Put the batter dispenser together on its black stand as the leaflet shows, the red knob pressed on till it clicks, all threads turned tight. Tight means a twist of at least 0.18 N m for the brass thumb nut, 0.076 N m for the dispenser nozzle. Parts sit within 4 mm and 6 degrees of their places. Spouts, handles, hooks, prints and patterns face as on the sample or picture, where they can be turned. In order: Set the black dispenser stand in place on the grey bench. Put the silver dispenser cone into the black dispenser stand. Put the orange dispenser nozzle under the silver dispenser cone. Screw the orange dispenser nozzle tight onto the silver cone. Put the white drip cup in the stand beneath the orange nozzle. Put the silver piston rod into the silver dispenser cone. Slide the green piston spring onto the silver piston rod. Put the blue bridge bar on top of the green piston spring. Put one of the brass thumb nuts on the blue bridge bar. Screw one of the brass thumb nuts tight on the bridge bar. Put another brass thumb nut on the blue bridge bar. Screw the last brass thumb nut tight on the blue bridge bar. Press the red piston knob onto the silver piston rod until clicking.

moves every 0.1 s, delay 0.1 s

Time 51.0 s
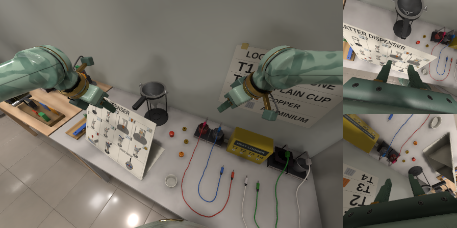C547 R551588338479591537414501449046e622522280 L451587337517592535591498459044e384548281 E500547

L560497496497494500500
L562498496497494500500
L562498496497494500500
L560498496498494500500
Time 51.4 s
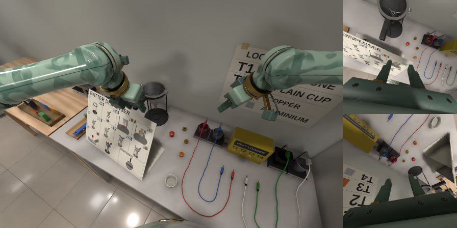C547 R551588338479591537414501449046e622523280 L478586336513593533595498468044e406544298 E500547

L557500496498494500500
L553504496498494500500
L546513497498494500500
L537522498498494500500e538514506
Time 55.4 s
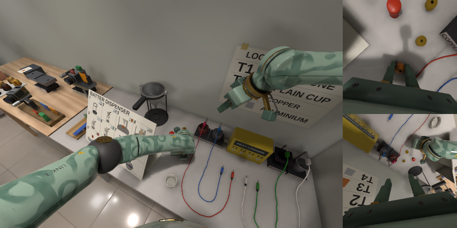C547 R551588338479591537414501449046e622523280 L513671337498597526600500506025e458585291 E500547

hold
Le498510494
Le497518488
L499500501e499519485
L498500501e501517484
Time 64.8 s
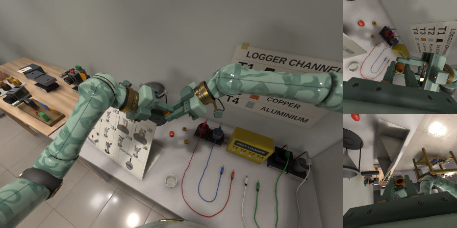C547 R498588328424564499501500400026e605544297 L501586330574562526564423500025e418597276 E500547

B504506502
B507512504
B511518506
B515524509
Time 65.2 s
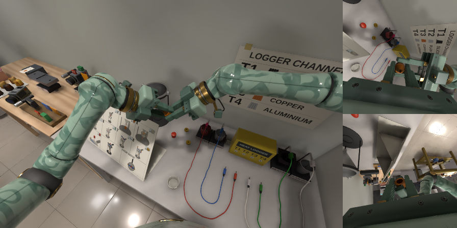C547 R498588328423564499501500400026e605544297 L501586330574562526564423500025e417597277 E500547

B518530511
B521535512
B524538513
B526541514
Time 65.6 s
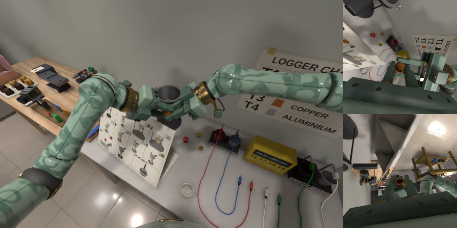C547 R498588328424564499501500400026e605544297 L501586330574562526564423500025e418597277 E500547

B526543515
B526543515
B527544515
B527543515
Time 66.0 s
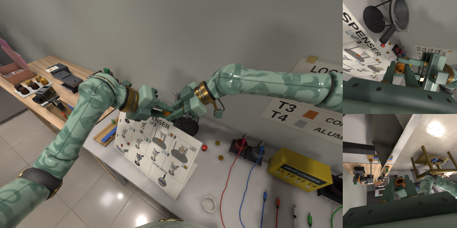C547 R498588328424564499501500400026e605544297 L501586330574562526564423500025e418597276 E500547

B526542514
B524538513
B522535512
B519531511
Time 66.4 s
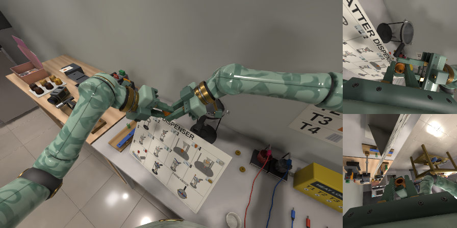C547 R498589328424565499501500400026e606544296 L501586330574562526564423500025e418597276 E500547

B516527509
B512520507
B509514505
B505508503
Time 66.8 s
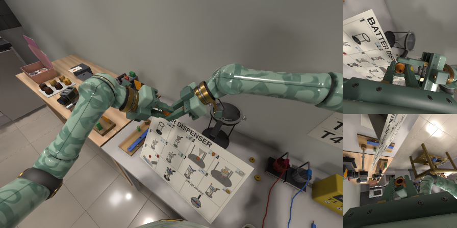C547 R499589328424565499501500400026e606544296 L501586330574562526564423500025e419597276 E500547

hold
hold
hold
hold
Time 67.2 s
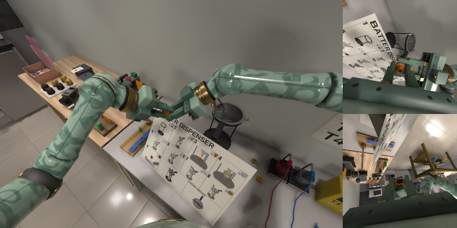C547 R498588328424564499501500400026e605544297 L501586330574562526564423500025e418597276 E500547

hold
hold
hold
R500499499500500500500 L500499499500500500519
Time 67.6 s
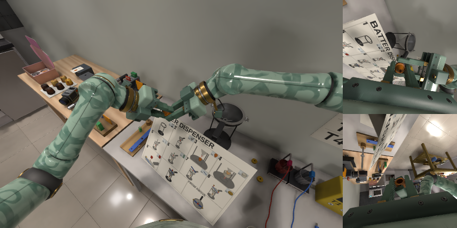C547 R498588328424564499501500400026e605544297 L501586330574562526564423500025e418597276 E500547

hold
R500500500500500500504 L500500500
hold
L500499500
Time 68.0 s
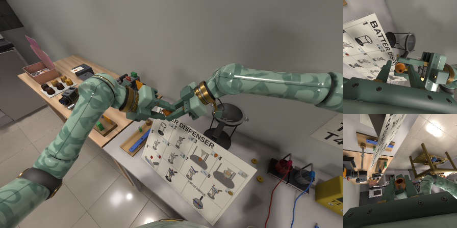C547 R498588328424564499501499400025e605544297 L501586330574562526564423500044e418597276 E500547

L491491501501501501500
L483483502503502501500
L487484501508506503500
R501500501501500499500 L498490499513511506506
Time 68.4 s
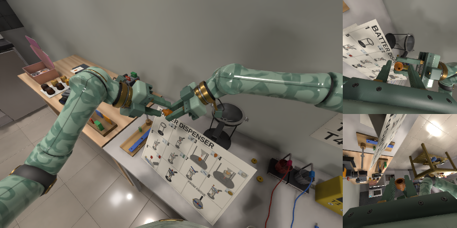C547 R498589328424564499501500400025e606545297 L496581330574562526566425492044e414593278 E500547

R511500516510500495500 L508495498516515509500
R522500534519499489500 L514498497519517510500e513497510
R527500543523499486500 L517499496520517510500e516500508
R528500544524500486500 L517500496521518510500e516499508
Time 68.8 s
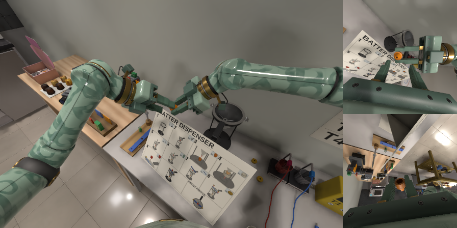C547 R506589340432572513504522403025e605540297 L501580330571566525570442458050e418591282 E500547

R529499543525500485500 L518500495521519511500e515498508
R529499540525499485500 L518501496521518511500e515498508
R530498534525498485500 L518500496521518510500e515498507
R531498526524497485500 L518500496521518510500e515498507
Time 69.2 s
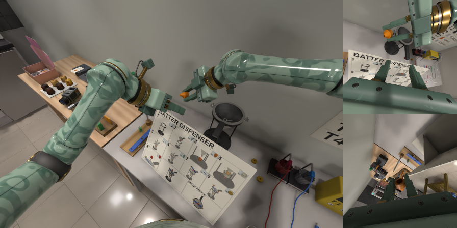C547 R518589357448575540514554417025e607537296 L509581328567569527560472425050e424591286 E500547

R532497518523496484500 L518500496522519511500e515498506
R533497511522495484500 L518501496521518511500
R533497503522494484500 L518500496521518511500
R534497497521494484500 L518500496521519511500
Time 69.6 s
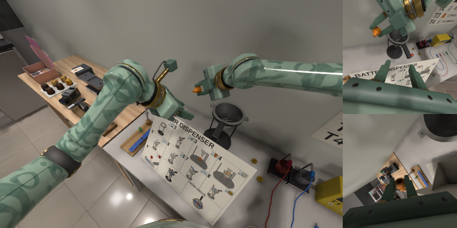C547 R532588363461568561535573441025e614537290 L517581327563571531537508408050e431589288 E500547

R535497492521493483500 L518500496520519512500
R535497487521492482500 L517500496519519513500e515494507
R536497482520491482500 L517501496519519513500
R536496478519491482500 L517500496519519513500
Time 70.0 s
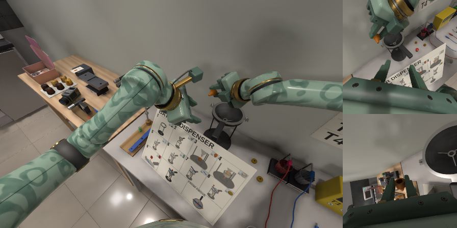C547 R548586358468556577560574471025e626541278 L524582325558573534505539408050e437586292 E500547

R536497475519491482500 L516500496519519513500
R536497473519491482500 L516500496519519514500
R535498471519490481500 L517500497519519514500
R534498472519490481500 L517500497519520514500
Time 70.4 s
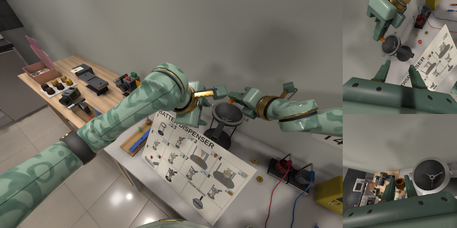C547 R563585347470541586581559500025e637543258 L531582324553575539470560426050e443582295 E500547

R533500473519490482500 L516500497519519513500
R531502474518490481500 L515501498519519513500e514493504
R527506477518490481500 L515501499519519514500e514493503
R523511480517489481500 L515501500518519514500
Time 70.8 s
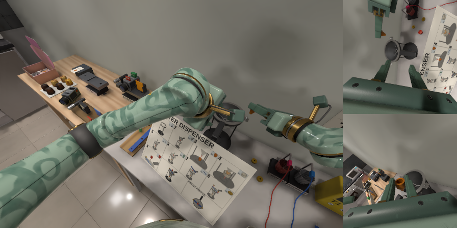C547 R577586336466525591592531526025e641543238 L538582324549574546438566458050e449578298 E500547

R514523487516488479500 L515502500518519514500
R505534494514487479500 L513504502518519514500
R499525498509491487500 L512504503518519514500
L511505505519518515500
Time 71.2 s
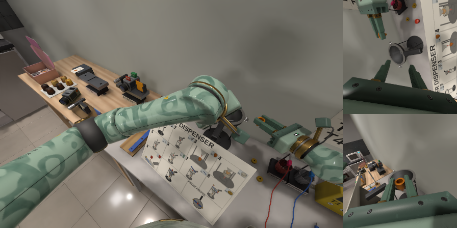C547 R581598332457517589590501544025e641545238 L544584325547572551417556496050e452573299 E500547

L510506505519518516500
R499498499500500499500 L510507506518518516500
L509508509517518516500
L507510511518518516500
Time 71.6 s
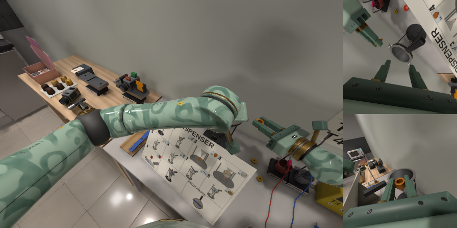C547 R581598332457517588590499544025e641545238 L549587329543569558410530532050e455568301 E500547

L506510511518518516500
L506509510517517516500
L504505506511510510500
L502502502505504504500
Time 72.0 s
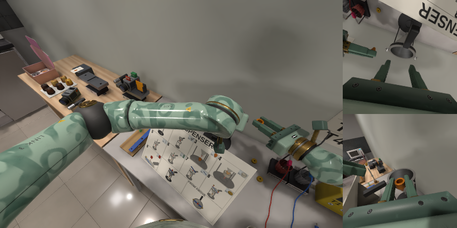C547 R581598332457517589590499544025e641545238 L551591333542564564417500555050e457563303 E500547

L500500500
hold
hold
hold
R500525500
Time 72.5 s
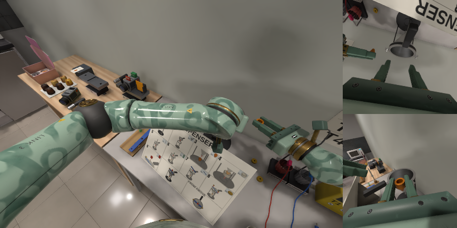C547 R581598332457517588590499544025e641545238 L551591333542564564417499556050e457563303 E500547

R500551500
R500560501e489525540
R500561501
R500559500
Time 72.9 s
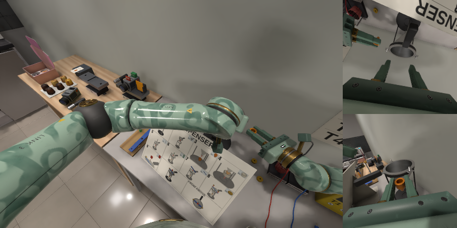C547 R581618332456516588590499544025e637554253 L551591333542564564417499556050e456563302 E500547

R500560499
R500556501
R498552504
R494537512
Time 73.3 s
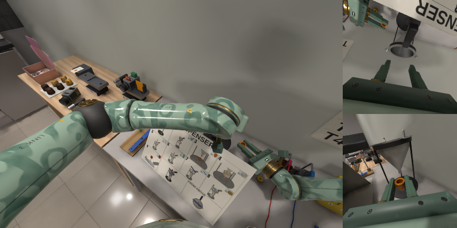C547 R580644333456517588590500545025e627571263 L551591333542564564417499556050e457563303 E500547

R490523520e479519518
R488513525
R488507526
R492502517
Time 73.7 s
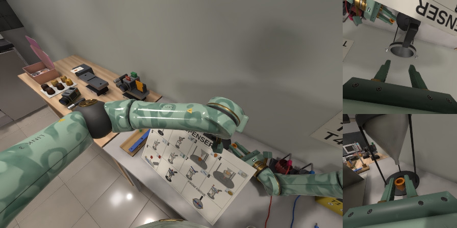C547 R576653342457517588590500544025e619578270 L551591333542564564417499556050e457563303 E500547

hold
hold
hold
L500516500
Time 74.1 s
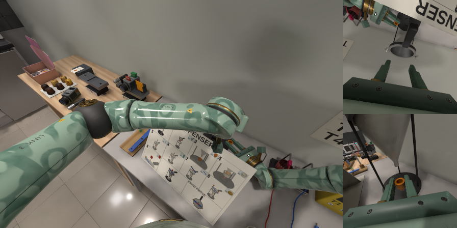C547 R574654345457517589590500544025e618579271 L551591333542564564417499556050e457563303 E500547

R500500500 L500531500
L500532500499500499500
L500525499
L499514499
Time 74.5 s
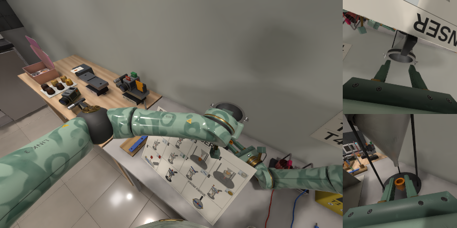C547 R575654345457517589590499544025e618579271 L551603333543564563417500556050e456569300 E500547

hold
hold
hold
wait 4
R496500505500499500500 L497505503501499500500
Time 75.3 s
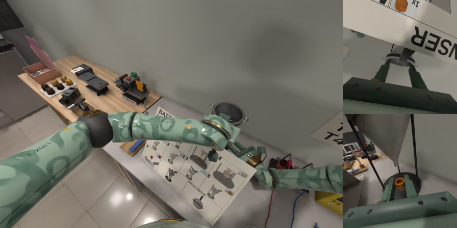C547 R575654344457517589590499544025e618579271 L551605333543564563417501556050e456570300 E500547

R493500510 L495512505
R492500512 L495517504
R492500512 L498518502
R492499511 L500514500
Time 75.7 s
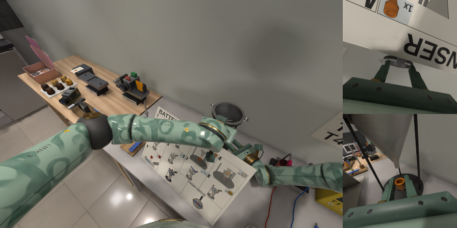C547 R572654348456517588589499545025e615580273 L549610335542564564416500555050e455573299 E500547

R492499512500499500500 L500508499500500500470
R493500512 L499505500
R493500512
R496500507 L501503502
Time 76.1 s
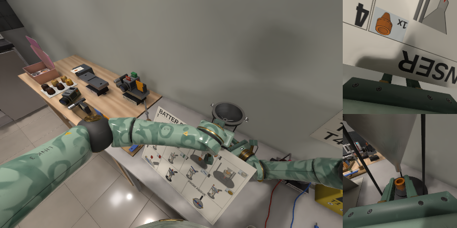C547 R568654354455517588589500546025e612581277 L549613335542564564417500555024e455573299 E500547

hold
L501503502500500500495
hold
hold
hold
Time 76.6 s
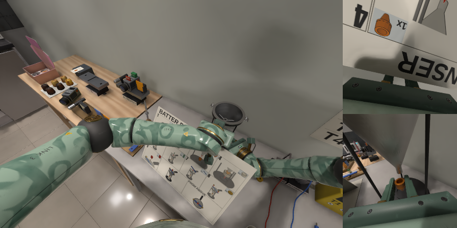C547 R568654355455517588589499546025e612581277 L549613335542564564417500555024e455573299 E500547

R500500501
hold
R500501502
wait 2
R501500501
hold
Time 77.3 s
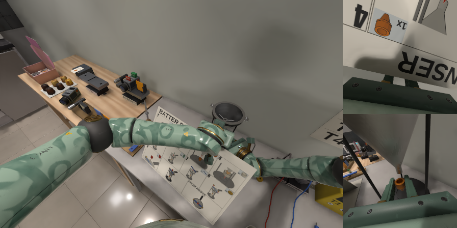C547 R568654355455517588589499546025e611581277 L549613335542564564417500555024e455573299 E500547

L501502502
L501501502
L500500501
hold
hold
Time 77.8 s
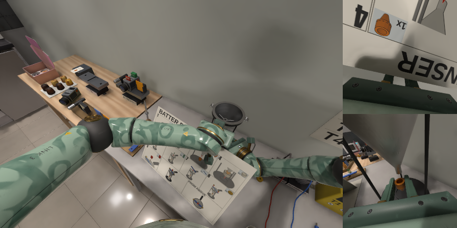C547 R568654355455517588589500546025e611581277 L549613335542564564417499555024e455573299 E500547

hold
R499498506503500493500
R498497513506500487500
R496496515507500484500
R496495513507500485500
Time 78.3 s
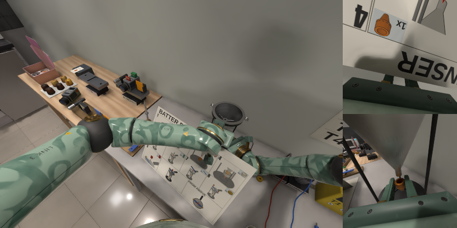C547 R567653359457518589588486545025e609581279 L549613335542564564417499555024e455573299 E500547

R498495508505500491500
R500496502
R499498499e500497503
R498499499
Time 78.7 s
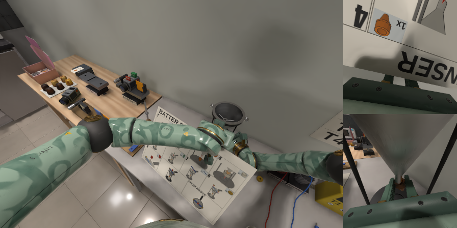C547 R566651362459517590586473544025e609580280 L549613335542564564417499555024e455573299 E500547

R497500499499500501500
R497499499499500503500
R497499499497500507500
R498499500494500512500
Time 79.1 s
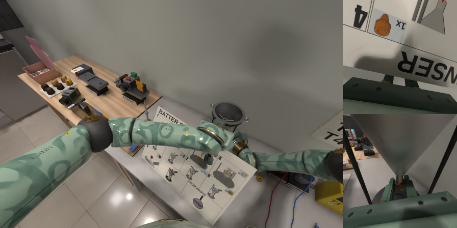C547 R565651361459517590587477544025e609580280 L549613335542565564417499555024e455573299 E500547

R499498500492499514500
R500497501493499513500
R500498501496500509500
R501499501
